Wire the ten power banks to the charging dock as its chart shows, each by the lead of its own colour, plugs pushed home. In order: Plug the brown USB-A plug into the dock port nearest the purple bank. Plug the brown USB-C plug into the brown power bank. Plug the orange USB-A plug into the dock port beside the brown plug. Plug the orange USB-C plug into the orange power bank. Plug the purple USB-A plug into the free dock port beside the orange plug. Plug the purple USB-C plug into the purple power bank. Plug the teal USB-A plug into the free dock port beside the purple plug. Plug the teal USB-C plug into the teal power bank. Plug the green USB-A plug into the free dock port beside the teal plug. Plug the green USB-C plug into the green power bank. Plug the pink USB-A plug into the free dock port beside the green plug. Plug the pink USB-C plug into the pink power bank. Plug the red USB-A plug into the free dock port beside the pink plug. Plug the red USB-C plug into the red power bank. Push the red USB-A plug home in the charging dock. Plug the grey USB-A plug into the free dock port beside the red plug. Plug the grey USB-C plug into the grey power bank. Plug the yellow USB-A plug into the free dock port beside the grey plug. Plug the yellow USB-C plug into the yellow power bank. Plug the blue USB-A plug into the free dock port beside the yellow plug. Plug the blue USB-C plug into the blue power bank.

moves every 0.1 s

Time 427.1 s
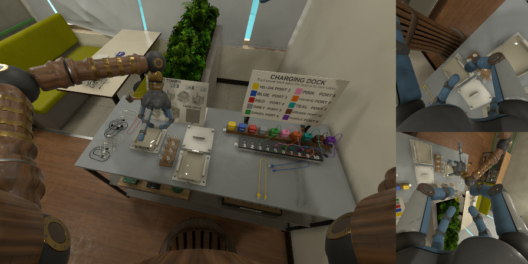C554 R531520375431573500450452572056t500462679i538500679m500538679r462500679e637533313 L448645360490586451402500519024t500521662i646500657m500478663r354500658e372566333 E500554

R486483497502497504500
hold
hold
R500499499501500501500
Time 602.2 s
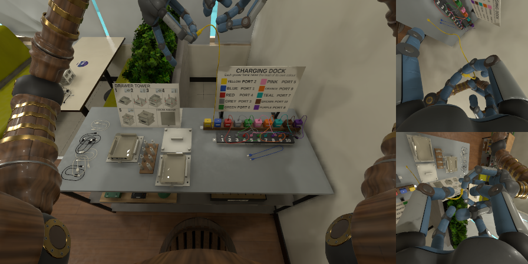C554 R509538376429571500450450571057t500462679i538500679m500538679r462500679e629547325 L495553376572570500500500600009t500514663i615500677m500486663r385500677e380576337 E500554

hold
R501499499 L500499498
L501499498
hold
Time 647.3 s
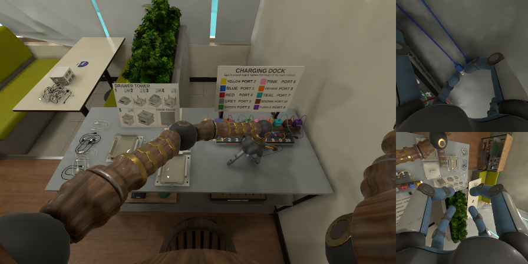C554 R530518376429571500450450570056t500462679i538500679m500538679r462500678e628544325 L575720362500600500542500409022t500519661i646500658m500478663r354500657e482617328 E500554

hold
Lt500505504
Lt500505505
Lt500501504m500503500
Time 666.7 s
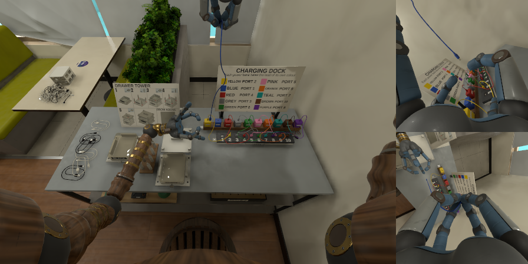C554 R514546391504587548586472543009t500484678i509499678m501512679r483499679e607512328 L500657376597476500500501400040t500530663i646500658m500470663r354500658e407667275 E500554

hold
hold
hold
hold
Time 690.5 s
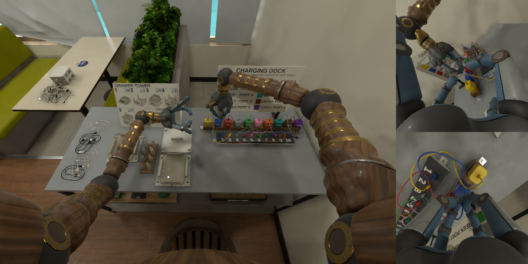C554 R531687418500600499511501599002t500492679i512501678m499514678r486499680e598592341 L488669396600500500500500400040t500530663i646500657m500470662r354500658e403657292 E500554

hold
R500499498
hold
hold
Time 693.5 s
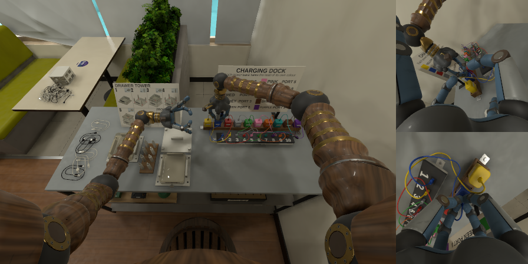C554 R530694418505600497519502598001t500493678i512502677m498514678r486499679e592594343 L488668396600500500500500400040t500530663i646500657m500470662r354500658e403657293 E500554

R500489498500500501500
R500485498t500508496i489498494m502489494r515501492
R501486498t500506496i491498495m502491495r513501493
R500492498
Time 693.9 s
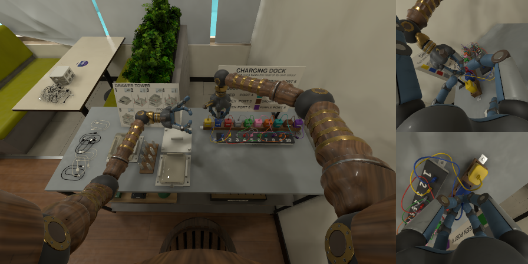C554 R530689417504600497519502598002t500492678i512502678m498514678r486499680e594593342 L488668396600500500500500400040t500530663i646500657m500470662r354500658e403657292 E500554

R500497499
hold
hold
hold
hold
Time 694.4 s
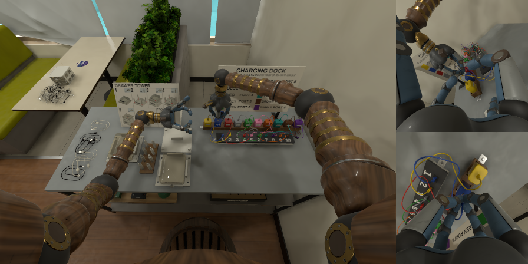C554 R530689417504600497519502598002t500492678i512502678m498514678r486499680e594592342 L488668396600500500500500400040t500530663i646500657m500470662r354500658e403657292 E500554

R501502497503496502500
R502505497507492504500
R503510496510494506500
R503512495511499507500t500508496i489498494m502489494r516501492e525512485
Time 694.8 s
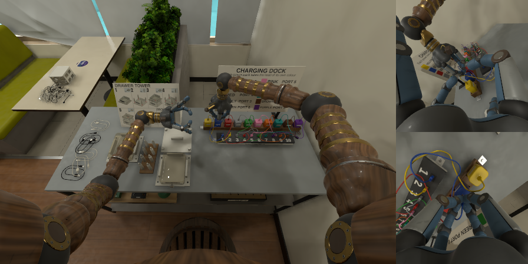C554 R531691417501600504512496599002t500492678i512502678m498514678r486499680e602595339 L488668395600500500500500400040t500530663i646500657m500470662r354500658e403657292 E500554

R502509496507501505500i490498495m502490495r514501493
R501505498
R500502498500500501500t500507496i491498495m502491495r513501493
R501501498i490498494m502490494r514501492
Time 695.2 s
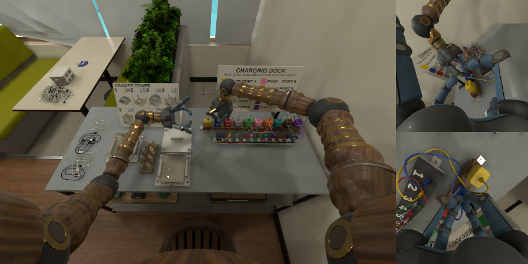C554 R531694417495599512513488598002t500492678i512502678m498514678r486499680e606597336 L488668396600500500500500400040t500530663i646500657m500470662r354500658e403657293 E500554

R502501498499500499500t500508495i489498493m502488493r516501491
R502501498498499498500t500509495i487498493m502487493r517501490
R500501500495499496500t500510494i487498492m502486492
R498501502492500494500
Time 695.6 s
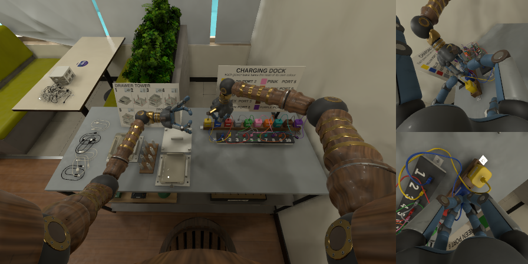C554 R531695417497600509512492599001t500493678i512502677m498514678r486499680e603596338 L488668396600500500500500400040t500530663i646500657m500470662r354500658e403657293 E500554

R497502503491500493500r518501490
R497503502492499493500
R497504501495499494500
R497505500497500495500
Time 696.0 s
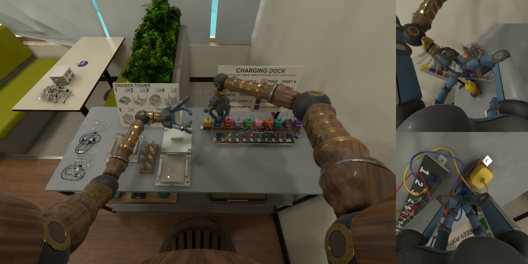C554 R531695418506600499511501599001t500493678i511502677m498513678r486499680e592595343 L488668396600500500500500400040t500530663i646500657m500470662r354500658e403657293 E500554

hold
hold
hold
hold
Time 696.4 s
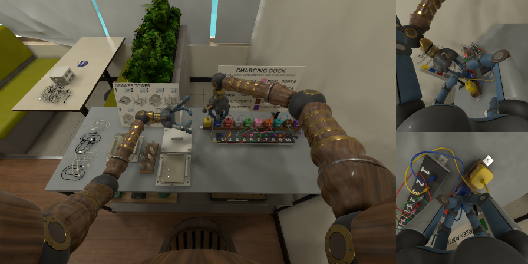C554 R530695418509600497511502599001t500493678i511502677m498513678r486499680e590594344 L488668396600500500500500400040t500530663i646500657m500470662r354500658e403657293 E500554

R500503498499497500500
R500500498499493501500
R499500498500491501500
R500501498500491500500e495499502
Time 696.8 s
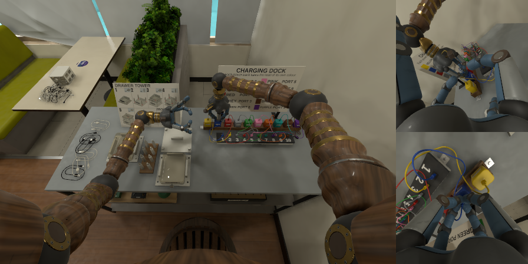C554 R530694418508600497504503600001t500493678i511502677m498513678r486499680e591594343 L488668396600500500500500400040t500530663i646500657m500470662r354500658e403657293 E500554

R500501498500491500500
R500502498500492500500
R500503498
R500504498
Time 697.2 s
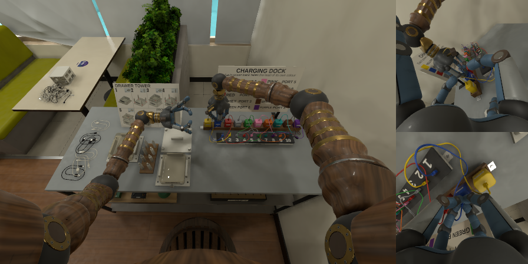C554 R531695418508600498492503600001t500493678i511502677m498513678r486499680e591594344 L488669396600500500500500400040t500530663i646500657m500470662r354500658e403657293 E500554

hold
R499504498
hold
hold
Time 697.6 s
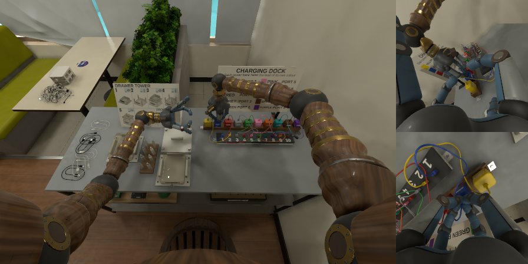C554 R530695418508600498492502600001t500493678i511502677m498513678r486499680e591594344 L488669396600500500500500400040t500530663i646500657m500470662r354500658e403657293 E500554

hold
R499502499500513500500
R499500499500526500500e491504502
R500500499500523500500
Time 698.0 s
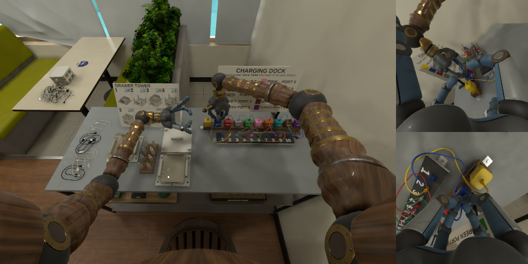C554 R530695418508600496516502599001t500493678i511502677m498513678r486499680e590594344 L488669396600500500500500400040t500530663i646500657m500470662r354500658e403657293 E500554

R500501499500515500500
R500501498500510500500
R500502499500508500500
R500503499
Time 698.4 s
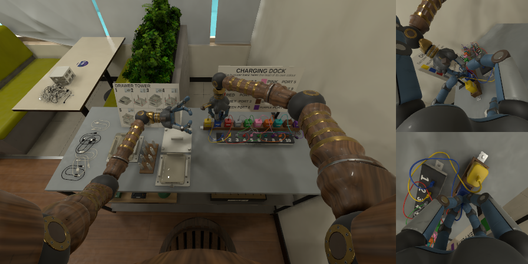C554 R530695418507600495529503596001t500493678i511501677m498513678r486499680e590595344 L488669396600500500500500400040t500530663i646500657m500470662r354500658e403657293 E500554

R500504499
hold
hold
R500503498500498500500
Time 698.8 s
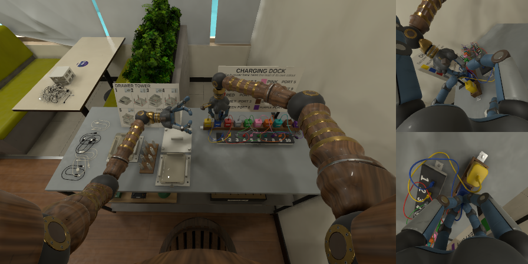C554 R530695418507600495529502596001t500493678i511501677m498513678r486499680e589595344 L488669396600500500500500400040t500530663i646500657m500470662r354500658e403657293 E500554

R500502498500495500500
R500500499500491500500
R500497498500489500500e496496503
R500493498500490500500
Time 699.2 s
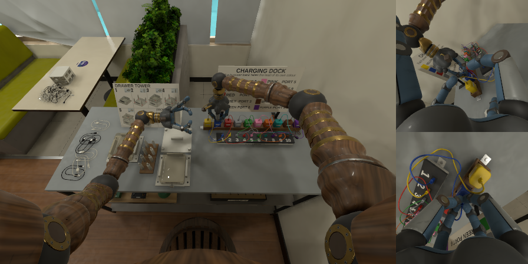C554 R530695417508600496518503598001t500493678i512501677m498513678r486499680e590594343 L488669396600500500500500400040t500530663i646500657m500470662r354500658e403657292 E500554

R500488499500493500500t500508496i489499495m502489494r515501491
R501487498500496500500t500506497i492499496m502491495r513501493
R500488498
R500492499i491498495
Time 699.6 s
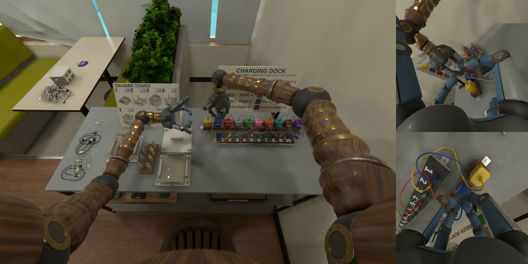C554 R530689417508600497511502599002t500492679i512501678m498514678r486499680e592592344 L488669396600500500500500400040t500530663i646500657m500470662r354500658e403657292 E500554

hold
hold
hold
hold
R502502497503499502500
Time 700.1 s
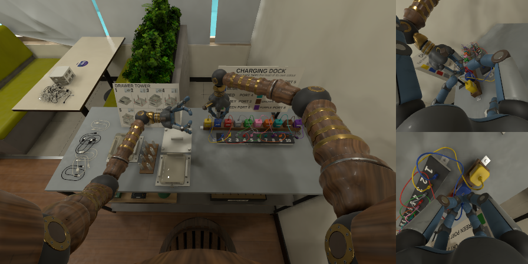C554 R530689417508600497511502599002t500492679i512501678m498514678r486499680e592591344 L488669396600500500500500400040t500530663i646500657m500470662r354500658e403657292 E500554

R503505496507498505500
R503509496510499507500t500507496i490499495m502490495r514501492
R503511495511500508500e526512486
R502510496507500506500t500508495i489499494m502489494r515501491
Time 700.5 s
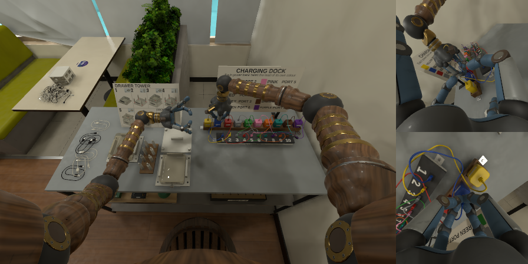C554 R531693417499600510510490599002t500492679i512502678m498514678r486499680e603595338 L488669396600500500500500400040t500530663i646500657m500470662r354500658e403657292 E500554

R501506498t500509495i488498493m502487493r517501491
R500502498t500508496i489498494m502489494r515501492
R501501498t500506496i491498495m502490494r514501492
R502501498499500499500t500508495i489498494m502489493r515501491
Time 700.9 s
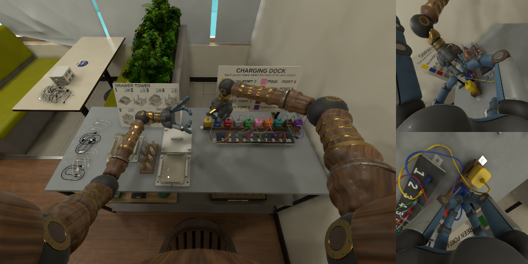C554 R531694416497599512510489599002t500493679i512502678m498514678r486499680e605596337 L488669396600500500500500400040t500530663i646500657m500470662r354500658e403657292 E500554

R502501498498500498500t500509495i488498494m502487493r517501491
R500501500495500496500t500510494i486499492m502486492r518501489
R498502502492499494500
R496502503491499492500
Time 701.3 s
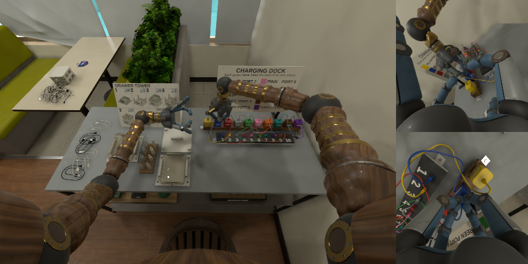C554 R531695417502600505509495599001t500493678i512502678m498514678r486500680e599595340 L488668396600500500500500400040t500530663i646500657m500470662r354500658e403657293 E500554

R496503502492500492500
R497504501495500494500
R498505500497500496500
hold
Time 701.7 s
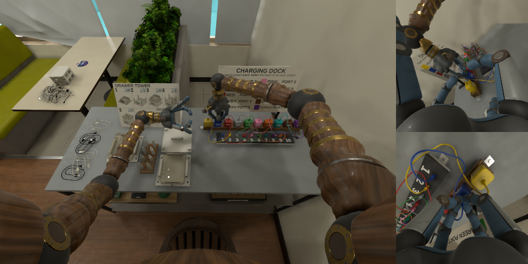C554 R531695418510599497509502600001t500493678i511502678m498514678r486499680e589594344 L488669396600500500500500400040t500530663i646500657m500470662r354500658e403657293 E500554

hold
hold
hold
hold
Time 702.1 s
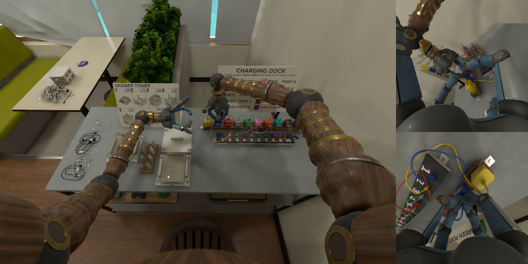C554 R530695418511599496509503600001t500493678i511502678m498514678r486499680e588594345 L488669396600500500500500400040t500530663i646500657m500470662r354500658e403657293 E500554

R500505498
R500506498
R500508498
R500509498
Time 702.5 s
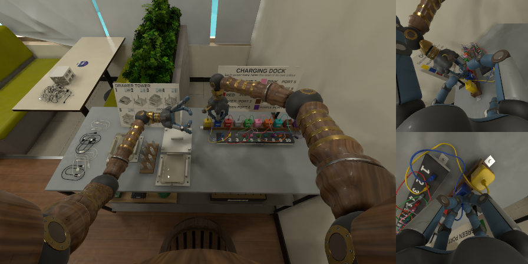C554 R530696418511599496509503600001t500493678i511502678m498514678r486499680e588594345 L488668396600500500500500400040t500530663i646500657m500470662r354500658e403657293 E500554

R500509498
R500506499
hold
R500504498
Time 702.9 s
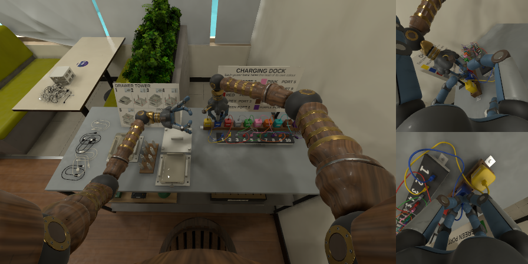C554 R530696418511599496509503600001t500493678i511502677m498513678r486499680e587595345 L488668396600500500500500400040t500530663i646500657m500470662r354500658e403657293 E500554

R500501498
R501500499
hold
R500500498
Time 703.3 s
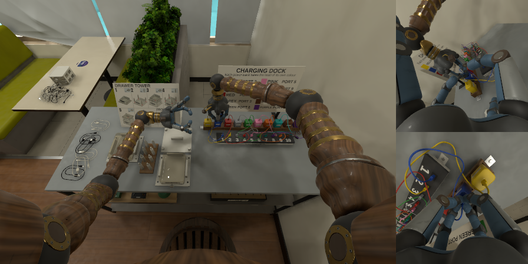C554 R530696418511599496509503600001t500493678i511502678m498513678r486499680e588595344 L488668396600500500500500400040t500530663i646500657m500470662r354500658e403657293 E500554

hold
hold
hold
Rt500506496i490498494m502489494r514501492 L496494495
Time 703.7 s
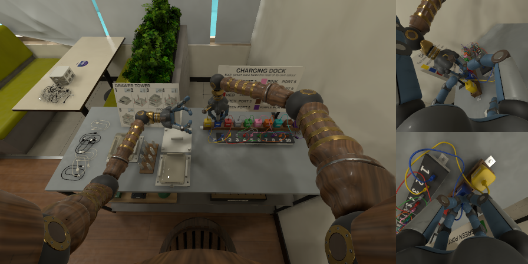C554 R530696418511599496509503600001t500493678i511502678m498514678r486499680e588595344 L488668395600500500500500400040t500530663i646500657m500470663r354500658e403657292 E500554

Rt500491500i505498498m502503498r499501496 L491487490e493500494
R500499499t500478501i521498501m502519501r481501500 L484477482e489503486
R500496499t500475501i524499501m502524501r478501499 L479470476
R500489498t500480500i526499502m501522502r475501501e497493503 L476467473
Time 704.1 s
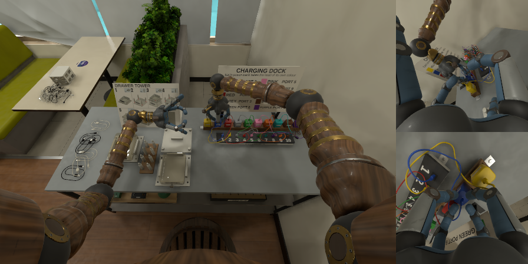C554 R530696418511599496509503600033t500474679i525500677m500527678r474500678e588595344 L482660389600500500500500400040t500530663i646500658m500470663r354500658e400660284 E500554

R500483498t500488500i520499501m500511501r481500500 L476467474
R500473499i515499501r487500500 L482475480
R500463498r497500500 L489484487
R501453496i505500501r504500501e508476503 L495492493
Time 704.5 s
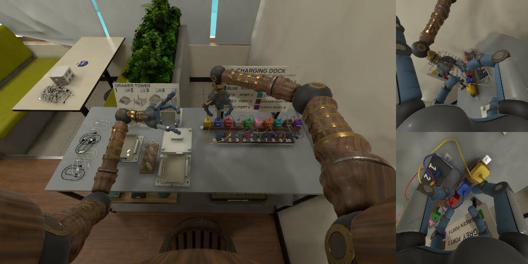C554 R530682417511599496509503600055t500462679i546499678m500537679r456500678e591588345 L473649381600500500500500400040t500530663i646500658m500470663r354500658e399663277 E500554

R501446492i495500501r506500501e511471502
R501438488i492501500e514468500
R501435482e516468498
R500439474i495500500e517469496
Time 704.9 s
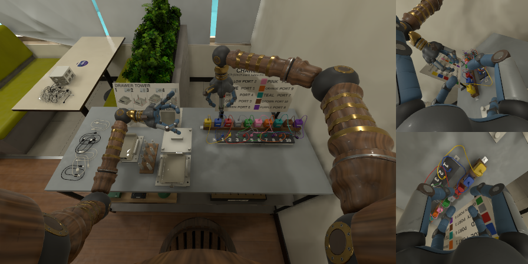C554 R530659413511599497509502600056t500462679i540500679m500537679r462500679e599574344 L473648380600500500500500400040t500530663i646500658m500470663r354500658e398663277 E500554

R500448465e518474494
R500461453e523481490
R501472442e526489487 Le497496504
R501477438e525492487 L501499499
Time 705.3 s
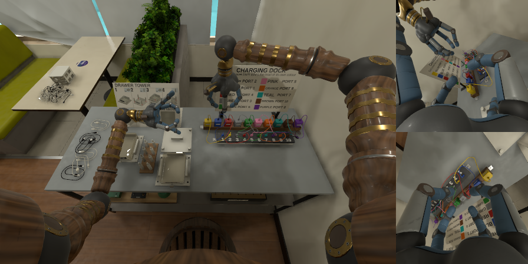C554 R530640394511599498508501600056t500462679i538500679m500537679r462500679e611564339 L473648381600500500500500400040t500530663i646500658m500470663r354500658e398662277 E500554

R501480441e521493488
R500486453e514495491 Le499498503
R500490469e506496496
R500496485498500500500
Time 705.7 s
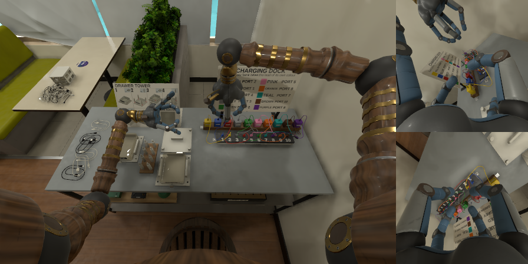C554 R530634373511599498508502600056t500462679i538500679m500537679r462500679e618561335 L473648381600500500500500400040t500530663i646500658m500470663r354500658e397662278 E500554

hold
R500500499
R500499498
hold
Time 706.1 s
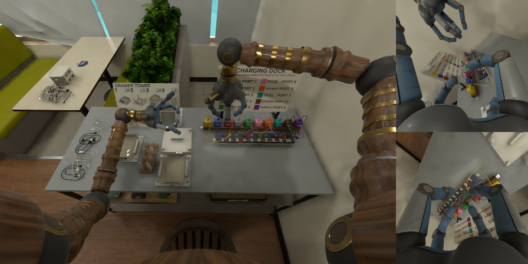C554 R530634373511599496508503600056t500462679i538500679m500537679r462500679e619561335 L473648381600500500500500400040t500530663i646500658m500470663r354500658e398662277 E500554

hold
hold
hold
hold
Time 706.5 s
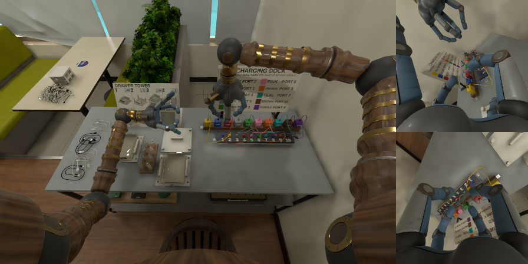C554 R530634373511599496508503600056t500462679i538500679m500537679r462500679e619561335 L473648381600500500500500400040t500530663i646500658m500470663r354500658e398662277 E500554

hold
hold
hold
hold
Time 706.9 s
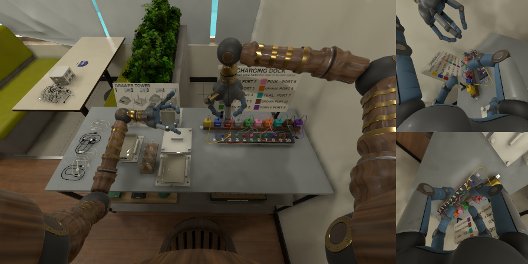C554 R530634373511599496508503600056t500462679i538500679m500537679r462500679e619561335 L473648381600500500500500400040t500530663i646500658m500470663r354500658e397662277 E500554

done
